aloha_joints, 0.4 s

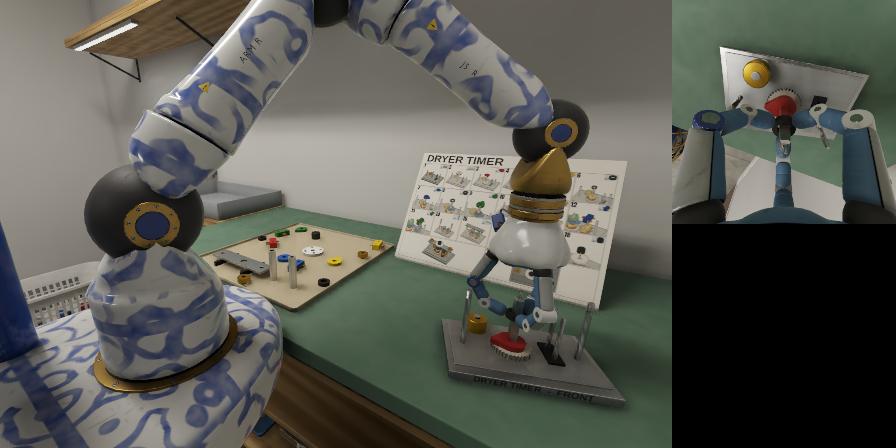R joints 22 34 -37 103 26 51 19, 360 -355 68, 1 -1 -100, 1 -100 1, 23, tips 0 -20 132, 17 9 132, -17 9 132. Torso joints 522. Base. Camera -95 -360 320, 79 54 -29, 57 -82 0
[0.383, 0.598, -0.642, 1.790, 0.450, 0.892, 0.331, 0.16, 0.000, -0.020, 0.132, 0.017, 0.009, 0.132, -0.017, 0.009, 0.132, 0.522, 0.000, 0.000, 0.000]

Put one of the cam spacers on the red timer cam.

[0.413, 0.654, -0.601, 1.813, 0.495, 0.814, 0.297, 0.15, 0.000, -0.019, 0.132, 0.016, 0.009, 0.132, -0.015, 0.009, 0.131, 0.522, 0.000, 0.000, 0.000]
